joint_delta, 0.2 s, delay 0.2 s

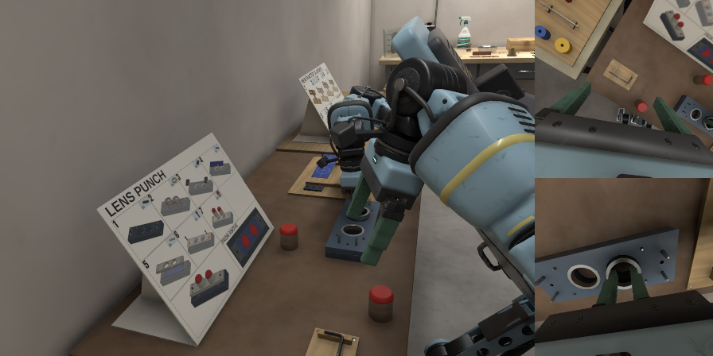R joints 147 50 -97 129 115 -88 99, 370 -182 37, -11 4 -99, -34 -94 0, 23. L joints 157 52 -75 111 107 -110 63, 449 255 246, 34 -1 -94, -1 -100 1, 110. Torso joints 285. Base. Camera 554 757 556, 4 -92 -40, -100 -2 -7

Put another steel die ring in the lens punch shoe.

R503497497512473501514502 L500500500500500500500500
